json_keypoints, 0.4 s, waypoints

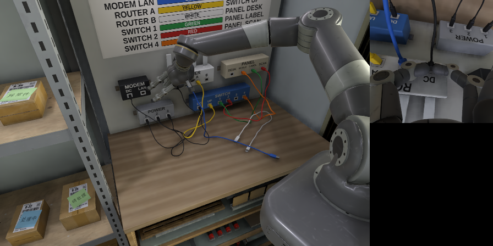R 812 -48 227, 56 -14 -81, 16 98 -6, 5, tips 0 -16 157, 30 125 157, 0 12 160, -30 124 158. Base. Camera 2 438 711, 68 -44 -59, -56 -82 -4
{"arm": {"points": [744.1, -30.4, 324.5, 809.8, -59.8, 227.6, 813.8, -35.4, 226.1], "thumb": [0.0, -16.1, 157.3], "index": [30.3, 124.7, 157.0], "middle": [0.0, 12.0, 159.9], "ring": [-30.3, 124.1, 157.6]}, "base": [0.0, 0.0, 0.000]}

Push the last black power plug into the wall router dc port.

{"arm": {"points": [744.9, -29.9, 324.3, 809.8, -63.1, 227.7, 815.0, -32.2, 225.7], "thumb": [0.0, -20.1, 157.6], "index": [30.3, 125.7, 157.0], "middle": [0.0, 15.6, 160.5], "ring": [-30.3, 123.6, 157.9]}, "base": [-0.2, 0.0, 0.000]}
